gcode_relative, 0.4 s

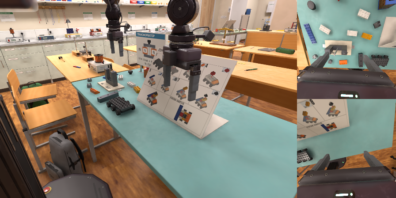R 458 -304 211, 0 0 -100, 0 -100 0, 110. L 472 319 219, 0 0 -100, 11 -99 0, 110. Base. Camera 170 -668 402, 41 80 -44, 88 -47 -2

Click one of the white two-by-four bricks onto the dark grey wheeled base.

T1 G91 G1 X0.0 Y-0.4 Z-0.1
T2 G91 G1 X0.0 Y-0.4 Z0.1
M100 (base) 48.4 -7.1 -0.9
